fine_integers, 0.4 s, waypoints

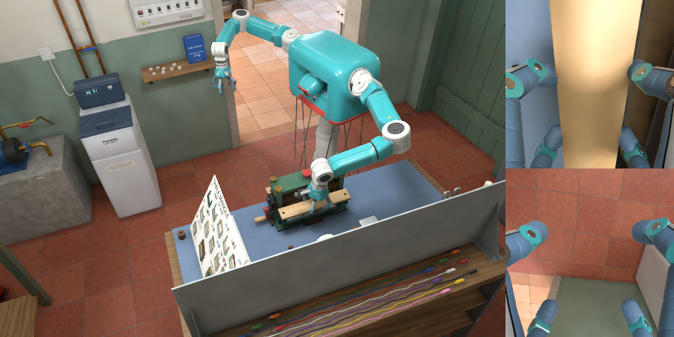R 404 -363 260, 1 1 -100, 66 -75 0, 86, tips 0 -50 123, 50 0 123, 0 50 123, -50 0 123. L 423 467 133, -2 -17 -99, 58 -80 12, 68, tips 0 43 123, 37 0 122, 0 -38 122, -41 0 123. Base. Camera 1066 1296 1292, -31 -67 -67, -87 49 -8
40410,-36300,26020,-29371,-10978,-203,8597,0,-4975,12330,5023,0,12325,0,4962,12296,-5017,0,12294,42317,46750,13325,28461,9088,-1087,6815,0,4308,12262,3682,0,12202,0,-3846,12237,-4113,0,12252,0,0,0

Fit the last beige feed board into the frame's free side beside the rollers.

40408,-36313,26019,-29371,-10976,-203,8601,0,-4995,12245,4971,0,12370,0,4983,12375,-5024,0,12288,42289,46716,12288,28464,9082,-1093,5339,0,1504,11458,-221,-400,10304,-300,355,10236,286,-400,10155,16,-3,6
